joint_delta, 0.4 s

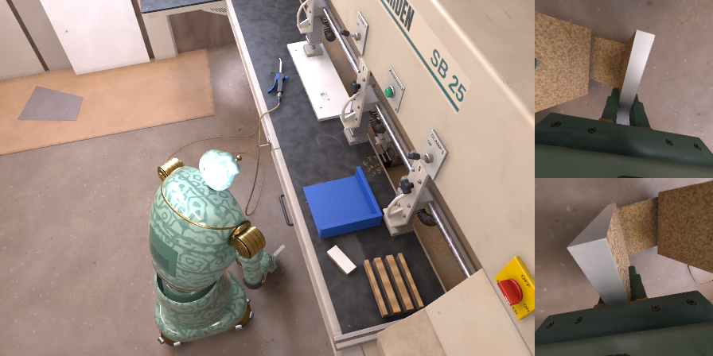R joints 22 6 -30 56 27 -32 24, 388 -104 168, 22 29 -93, -3 96 29, 18. L joints 26 3 -24 54 37 -51 23, 387 106 170, 1 -29 -96, -2 96 -29, 18. Torso joints 22. Base. Camera -240 -862 2379, 38 43 -82, 71 -71 -4

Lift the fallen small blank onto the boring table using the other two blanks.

R497499505504503500493482 L498497508500498498495483 T501 B500500500
